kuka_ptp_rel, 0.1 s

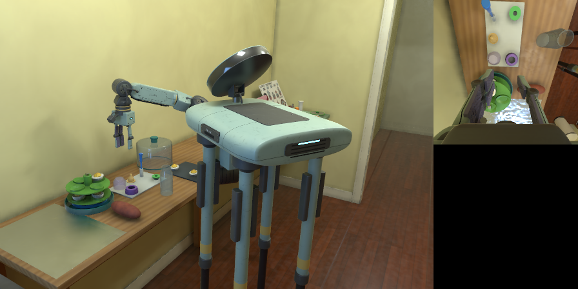R joints 11 119 -69 94 -58 106 -30, 546 317 235, 0 1 -100, -84 -54 -1, 46. Torso joints 616. Base. Camera -940 686 755, 83 -46 -33, -48 -88 3

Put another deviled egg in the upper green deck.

PTP_REL {A1 4.09, A2 -0.81, A3 2.23, A4 2.49, A5 0.55, A6 0.73, A7 -0.88}
